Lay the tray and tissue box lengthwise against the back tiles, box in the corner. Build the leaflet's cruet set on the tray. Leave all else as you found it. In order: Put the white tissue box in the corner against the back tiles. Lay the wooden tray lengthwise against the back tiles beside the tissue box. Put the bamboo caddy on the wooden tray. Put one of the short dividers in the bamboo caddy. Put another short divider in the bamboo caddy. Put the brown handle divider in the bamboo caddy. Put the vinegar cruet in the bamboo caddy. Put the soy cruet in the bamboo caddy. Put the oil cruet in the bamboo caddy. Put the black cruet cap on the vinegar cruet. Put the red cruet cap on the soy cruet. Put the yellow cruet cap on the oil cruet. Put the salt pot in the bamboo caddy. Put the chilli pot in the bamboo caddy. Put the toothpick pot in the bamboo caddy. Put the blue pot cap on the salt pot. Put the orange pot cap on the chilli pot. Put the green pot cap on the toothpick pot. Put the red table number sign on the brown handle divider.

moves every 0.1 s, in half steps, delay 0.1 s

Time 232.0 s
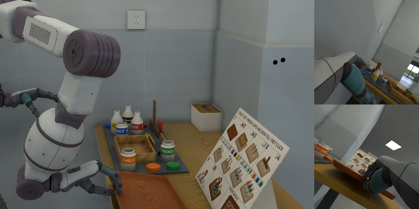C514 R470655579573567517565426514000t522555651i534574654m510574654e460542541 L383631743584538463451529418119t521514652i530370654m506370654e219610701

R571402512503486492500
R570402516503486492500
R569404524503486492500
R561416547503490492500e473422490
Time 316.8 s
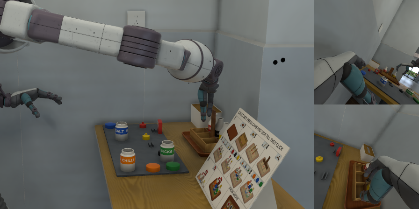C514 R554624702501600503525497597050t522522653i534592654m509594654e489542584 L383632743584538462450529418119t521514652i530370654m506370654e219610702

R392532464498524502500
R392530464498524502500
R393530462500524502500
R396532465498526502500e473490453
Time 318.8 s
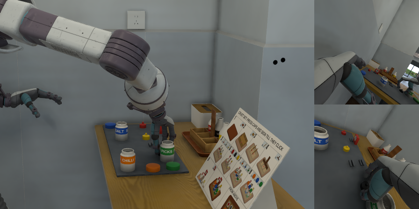C514 R511657687500600500555500584042t522526653i534589654m509590654e480546566 L383632744584538462450529418119t521514652i530370654m506370654e219610701

R500510500t500503500i500496500m500496500
Rt500504500i500496500m500496500
R500504500i500495500m500496500
Rt500505500i500495500m500496500
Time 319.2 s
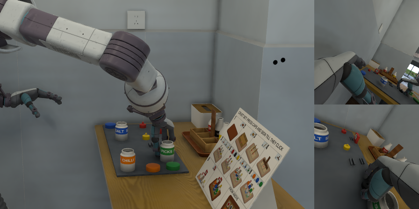C514 R511659687500600500555500583036t521528653i534585654m509585654e480547567 L383632743584538462451529418119t521514652i530370654m506370654e219610701

Rt500505500i500495500m500496500
Rt500505500i500495500m500496500
Rt500506500i500494500m500496500
R500504500502500500500t500506500i500495500m500496500
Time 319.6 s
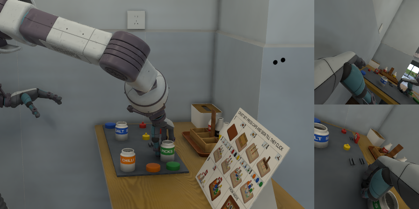C514 R510659687500600500555500583028t521531654i534579655m509580654e480547567 L383632743584538462451529418119t521514652i530370654m506370654e219610701

Rt500503500i499494500m500500501
Rt500504499i499498499
R502506500t501508498i499497499m500497499
Rt502514497i499495498m500494498
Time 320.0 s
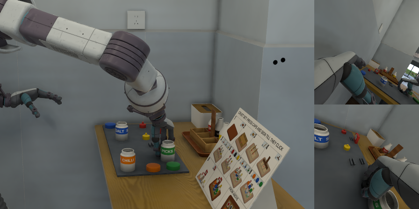C514 R510659687499600501555500584026t521532654i534577655m509580655e480547567 L383632744584538462451529418119t521514652i530370654m506370654e219610701

R502502500t502518496i499493498m500493497
R502480500t502517496
R504452501i499492498m500493497e498472488
R509416506
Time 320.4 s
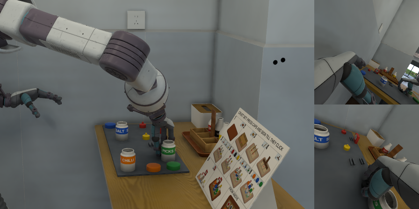C514 R511657687499600501555500583023t521534653i534577655m509579654e480547567 L383632744584538462450529418119t521514652i530370654m506370654e219610701

R516398511
R533402522500496500500
R553414533502490500500
R573436546506480499500
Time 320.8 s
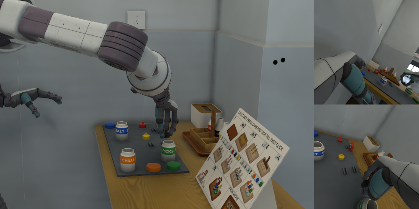C514 R515638690500600501554499584023t521534653i534576655m509579654e479540563 L383631743584538463451529418119t521514652i530370654m506370654e219610701

R586450555511476498500
R594462558511474498500
R594464558509476497500e532504562
R594466558509478495500e533506568
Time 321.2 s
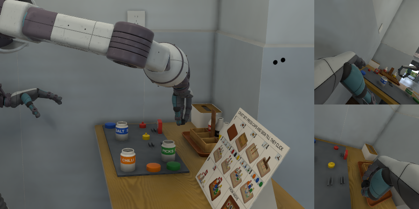C514 R532628701501600507539493592023t521534653i534576655m509579654e483539571 L383632744584538463451529418119t521514652i530370654m506370654e219610701

R594466558509478495500e531512570
R594468558509478495500e530522576
R596466560509478497500e527526583
R596466560509478495500e525530593
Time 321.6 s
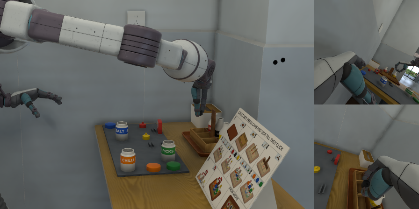C514 R549622711501599512527488596023t521534653i534576655m509579654e490541585 L383632744584538463451529418119t521514652i530370654m506370654e219610701

R594470560509478495500e524532603
R586484555509478495500e521534609
R577502547509480497500e514536612
R552528531505488497500
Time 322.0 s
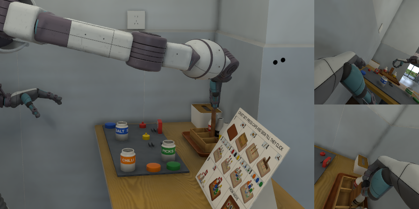C514 R569616725500598519509481598023t521534653i534576655m509579654e494548605 L383632744584538463451529418119t521514652i530370654m506370654e219610701

R528546517
R510546504
R502530498
R500516498500500498500
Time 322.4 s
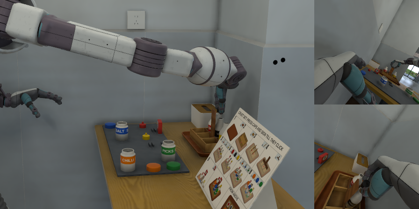C514 R574624728500598521506479598023t521534653i534576655m509579654e495554619 L383632744584538462451529418119t521514652i530370654m506370654e219610701

R498514500
hold
R500504500
hold
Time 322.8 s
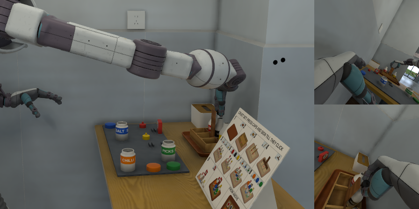C514 R574626728501598521506479598023t521534653i534576655m509579654e494556619 L383632744584538462451529418119t521514652i530370654m506370654e219610701

hold
hold
R501516494
R502528488
R502530488
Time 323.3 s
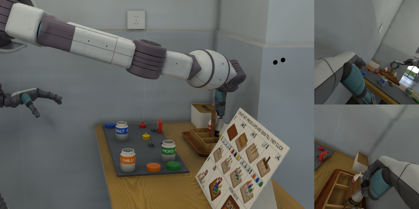C514 R574626728501598521505479598023t521534653i534576655m509579654e494556619 L383632744584538463451529418119t521514652i530370654m506370654e219610701

R503514496
R501506506
R498504512
R500502512496500499500
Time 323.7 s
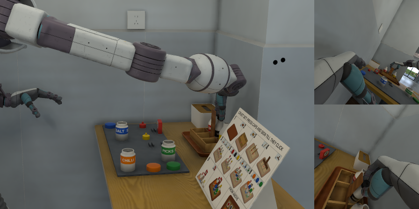C514 R575631727501598521505479598023t521534653i534576655m509579654e493558620 L383632743584538463451529418119t521514652i530370654m506370654e219610701

R501504508492502499500
R501504506484500499500
R501506506478500500500e508470538
R501502508475500502500t503515497m499492497
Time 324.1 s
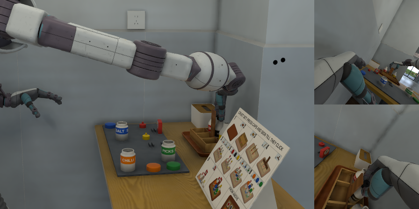C514 R575632728501599514506486599023t521534653i534576655m509579654e494557623 L383632743584538463450529418119t521514652i530370654m506370654e219610701

R501504506475500502500
R500506502484500501500
hold
Rt501514497i499493498m500494497
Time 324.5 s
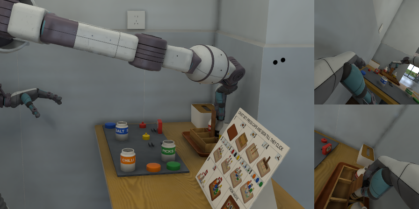C514 R575632729500600500506500600023t522533654i534576655m509578654e495552631 L383632744584538462451529418119t521514652i530370654m506370654e219610701

Rt501515496m500493497
Rt501516496
R500504502t502525493i498488496m499488495
R500508502t504537487i497482493m499483492
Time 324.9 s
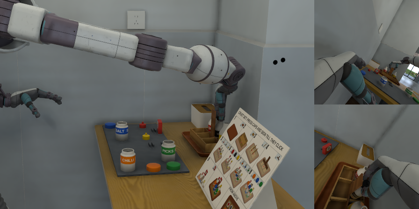C514 R575632728500600500506500600023t522533654i534576655m509578654e495552631 L383632743584538462451529418119t521514652i530370654m506370654e219610701

R500514500t504538486m499482492
R500518500t504539486i496481493m499482492
R500522500
R500526500
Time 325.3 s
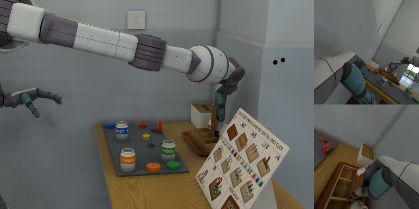C514 R575633729500600500506500600021t522534654i535575654m509577654e495552631 L382632743584538462451529418119t521514652i530370654m506370654e219609702

R502530500
R502534500
R502538500
R502542500
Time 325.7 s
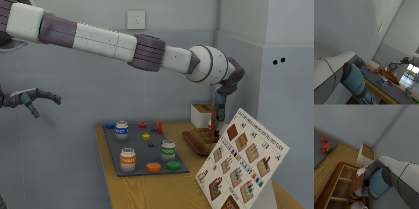C514 R575633729501600500506500600021t521534654i534575654m509577654e495553632 L382632743584538462451529418119t521514652i530370654m506370654e219609702

R502548498
R502552498
R508508503 L508502503
hold
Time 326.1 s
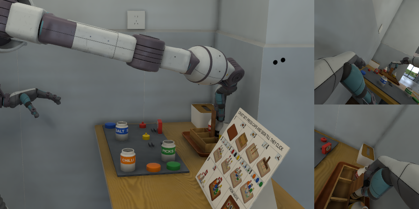C514 R575633729501600501506499600021t521534654i534574654m509577653e494554633 L382632743585538462451529418119t521514652i530370654m506370654e219609702

hold
hold
hold
hold
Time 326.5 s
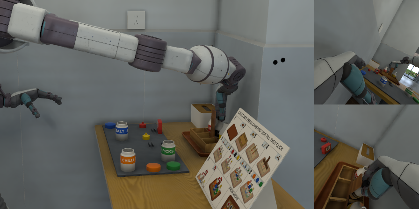C514 R575633729500600500506500600021t522534654i534575654m509577654e495553633 L382632743584538462451529418119t521514652i530370654m506370654e219609702

hold
R502508500t502525493i498489496m499490496
R502504500t500504499i500498499m500498499
Rt500499500i500501500m500501500
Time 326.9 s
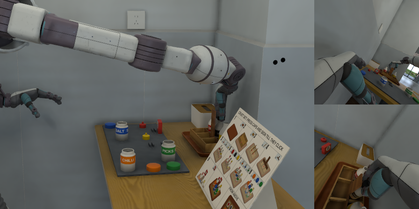C514 R575633729500600500506500600022t522534654i535575654m509577654e495553633 L382632743584538463451529418119t521514652i530370654m506370654e219609702

R502504500
Rt500499500i499501500m500501500
R500498500
R500478500t500497500i500504500m500504500
R500452500t500495500i500511500m500509500
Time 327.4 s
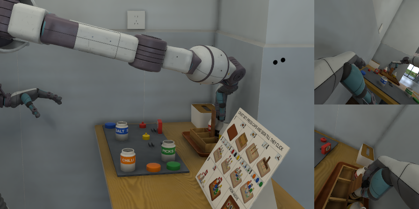C514 R575633729500600500506500600027t522531654i534577655m509579654e495553632 L383632744584538463451529418119t521514652i530370654m506370654e219609702

R496420501t500492499i500514500m500511500e508456473
R485412508t500492499i499513500m500511500e507450471
R455442525t500496500m500506500e505462466
R424488542e501486470
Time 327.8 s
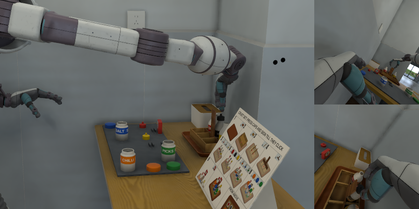C514 R575619730501600500506500600046t521524653i534590655m509590654e496546628 L383632744584538463451529418119t521514652i530370654m506370654e219609702

R406530554e498504475
R405534557e499504484
R406540555e499506494
R404540553e498508500
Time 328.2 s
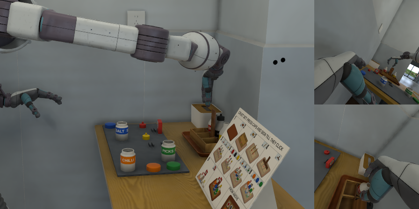C514 R558619739501600500506500600050t521522654i534593655m509593654e497544623 L383632744584538462451529418119t521514652i530370654m506370654e218609702

R406534555e499506506
R404538555e498506512
R404542555e499508518
R406536555e498506524
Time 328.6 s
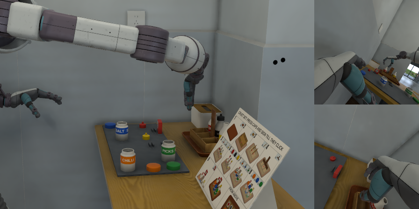C514 R541626749500600500506500600050t521523654i534593655m509593654e496545624 L383632743584538462450529418119t521514652i530370654m506370654e218609702

R406538555e499508530
R406540555e498510534
R406538555e498510538
R406536555e495510542
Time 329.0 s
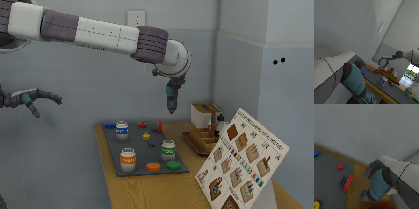C514 R520634761500600500506500600050t521523654i534593655m509593654e496546630 L383632743584538462450529418119t521514652i530370654m506370654e218609702

R406536555e495514546
R406538555e492518547
R408540554e490524549
R417538549502500498500e488526547
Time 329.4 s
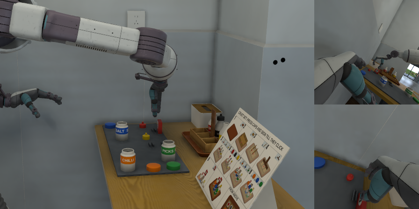C514 R503640771500600500506500600050t521523654i534593655m509593654e495549639 L383632743584538462450529418119t521514652i530370654m506370654e218609702

R442542533e488526535
R469544517
R491530505
hold
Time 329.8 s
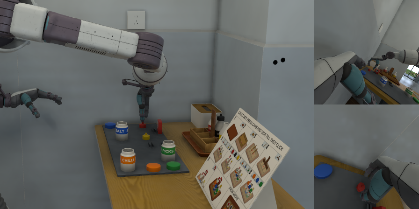C514 R489650779501600501506499600050t521523654i534593655m509593654e493554647 L383632744584538462451529418119t521514652i530370654m506370654e218609702

R500502498
hold
hold
R500502500
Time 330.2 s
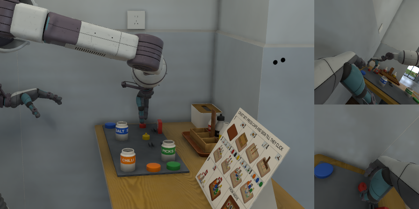C514 R488651779500600501506499600050t521523654i534593655m509593654e492555647 L383632743584538462451529418119t521514652i530370654m506370654e218609702

hold
hold
R500516502t500505500i500498500m500498500
R500532502498500502500t500508500i500495500m500495500
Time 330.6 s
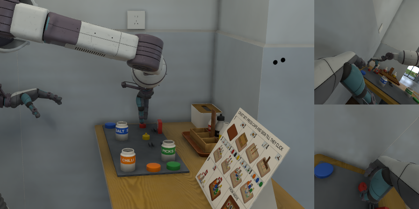C514 R488652779500600501506499600050t521523654i534593655m509593654e492555647 L383632743584538462451529418119t521514652i530370654m506370654e218609702

R500542502
R502534502t500506499i500495500m500495500
R500522502t500505499i500495500m500495500
Rt500505500i500495500m500495500
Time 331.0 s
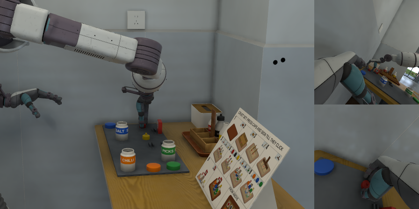C514 R488659780500600500506500600036t522531653i533588655m509587654e491559649 L383632744584538462451529418119t521514652i530370654m506370654e218609702

R500504500t500503500i500495500m500495500
Rt500503500i500494500m500495500
Rt500504500i500495500m500495500
Rt500499500i500495500m500501500
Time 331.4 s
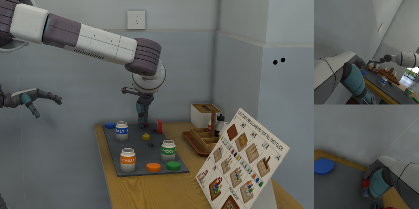C514 R488659780500600500506500600028t522534653i534582655m509582655e491559649 L383632743584538462451529418119t521514652i530370654m506370654e218609702

Ri500494500
Ri500494500
Rt500507499i500498499m500496499
Rt501513497i499497498m500493498
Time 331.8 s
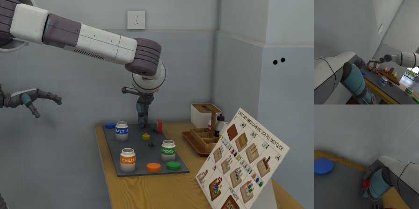C514 R488659780500600500506500600028t521532653i534578655m509583655e491559650 L383632743584538462451529418119t521514652i530370654m506370654e218609702

Rt502518496i499495498m499491498
R500500498t502516496i499494498
R502480498
R509456497t501514497e512470490
